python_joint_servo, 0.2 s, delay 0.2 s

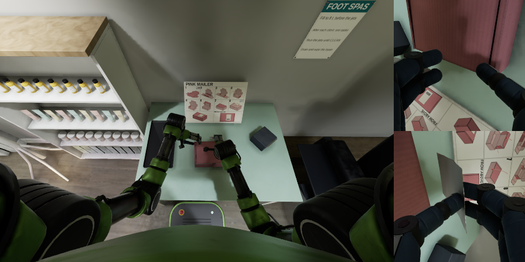R joints -20 -14 112 -5 -84 18, 499 -115 184, 82 3 -57, 57 1 82, 0, tips 0 -3 143, 12 8 146, -12 7 146. L joints -16 8 89 0 -97 -77, 497 8 150, -3 -64 -77, 4 77 -64, 36, tips 0 27 145, 12 -26 146, -12 -26 146. Torso joints 787. Base. Head 0 60. Camera 100 0 976, 50 0 -87, 0 -100 0
right.servo_j([-0.355, -0.239, 1.963, -0.082, -1.469, 0.322])
right.gripper.move(0.000)
right.move_thumb(0.000, -0.003, 0.143)
right.move_index(0.012, 0.008, 0.146)
right.move_middle(-0.012, 0.007, 0.146)
left.servo_j([-0.287, 0.147, 1.545, -0.003, -1.686, -1.338])
left.gripper.move(0.036)
left.move_thumb(0.000, 0.027, 0.145)
left.move_index(0.012, -0.026, 0.146)
left.move_middle(-0.012, -0.026, 0.146)
torso.move(0.787)
base.move(0.000, 0.000, 0.000)
head.move(0.001, 1.047)

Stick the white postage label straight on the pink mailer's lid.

right.servo_j([-0.390, -0.309, 1.960, -0.092, -1.399, 0.363])
right.move_thumb(0.000, 0.017, 0.132)
right.move_index(0.012, -0.018, 0.130)
right.move_middle(-0.012, -0.019, 0.130)
left.servo_j([-0.342, 0.169, 1.502, -0.003, -1.665, -1.283])
left.gripper.move(0.037)
